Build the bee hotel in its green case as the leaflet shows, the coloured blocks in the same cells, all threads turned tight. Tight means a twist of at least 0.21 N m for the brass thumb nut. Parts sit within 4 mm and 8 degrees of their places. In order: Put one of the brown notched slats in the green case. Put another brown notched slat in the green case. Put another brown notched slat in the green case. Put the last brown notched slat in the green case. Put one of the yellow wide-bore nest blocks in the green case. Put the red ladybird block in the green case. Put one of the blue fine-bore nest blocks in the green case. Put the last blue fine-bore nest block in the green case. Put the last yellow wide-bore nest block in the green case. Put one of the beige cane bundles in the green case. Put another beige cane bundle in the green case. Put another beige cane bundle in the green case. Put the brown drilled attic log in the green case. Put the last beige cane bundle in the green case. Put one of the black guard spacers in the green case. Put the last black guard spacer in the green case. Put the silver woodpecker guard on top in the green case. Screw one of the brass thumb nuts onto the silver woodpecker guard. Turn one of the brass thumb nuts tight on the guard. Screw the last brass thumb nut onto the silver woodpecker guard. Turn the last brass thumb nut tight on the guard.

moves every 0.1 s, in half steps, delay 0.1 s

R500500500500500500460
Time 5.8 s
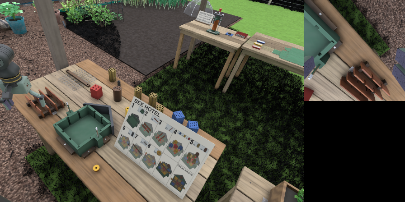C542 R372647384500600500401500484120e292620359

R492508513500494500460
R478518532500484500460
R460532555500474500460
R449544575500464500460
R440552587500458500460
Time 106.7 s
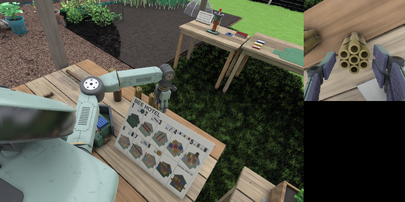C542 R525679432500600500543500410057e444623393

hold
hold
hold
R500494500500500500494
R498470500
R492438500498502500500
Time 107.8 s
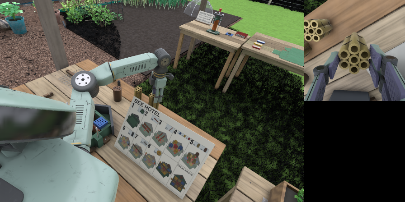C542 R514657432500600500533500406049e436614389

R363462484498540502500
R364478472500542502500
R372490461500542502500
R377498451498542500500
R383502443496540500500
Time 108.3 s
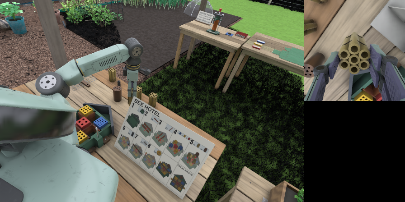C542 R478648426500600501495501400049e403613376

R388506430498542502500e399510422
R393508420498542502500e405506411
R399506408498542502500e410506401
R406508401498540500500e416506389
R416512397498538500500e429492376
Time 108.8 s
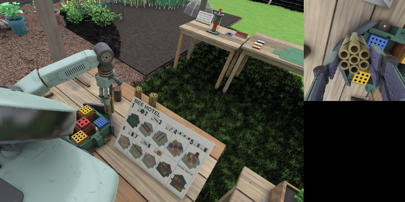C542 R452649409500600501462501407049e383616358

R426514398496536500500e439500381
R447514415496528500500e457512410
R465516440498518500500e472514435
R482512469498510500500e488504463
hold
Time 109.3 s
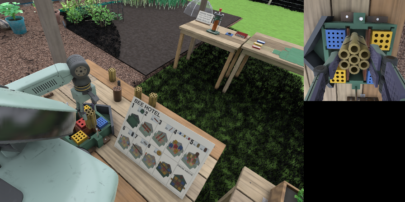C542 R435652385500600501438500421049e368617330

hold
hold
R500508500
R500516500
R500522500
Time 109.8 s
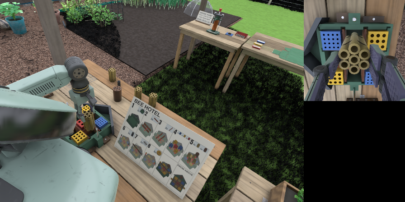C542 R435653385500600500438500422049e368617330

R500526500
R500536500
R500546500
R500554500
R500554500502498500500
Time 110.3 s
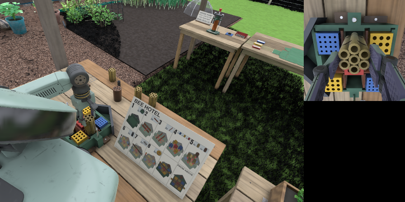C542 R435663385500600500438500422049e366623330

R500554500
R500548500
R500536500
R500522500
R500510500
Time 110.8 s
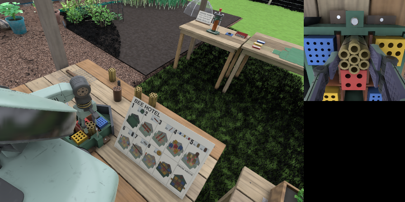C542 R435674385500600501438500421049e365628330

hold
hold
R500500500500500502527
hold
hold
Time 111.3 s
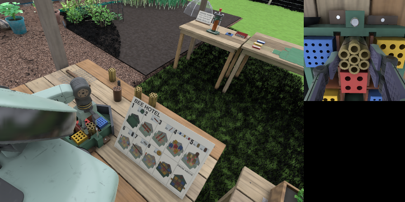C542 R435676385500600501438500421050e365629330

hold
hold
hold
R500484500
R500456500
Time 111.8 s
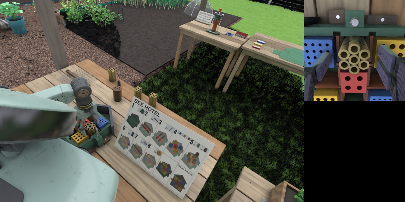C542 R435676385499600501438500421076e365629330

R510444527498496500500
R524456575498490500500e534458566
R541478616500486500500e550460597
R554490631500484500500
R563494629502484500500
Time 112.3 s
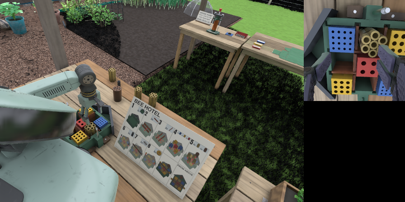C542 R441666401499600500444499417076e374619348

R569498622502484500500
R577500614502484500500
R580502604502484500500
R590502597504482500500
R597502591504482500500
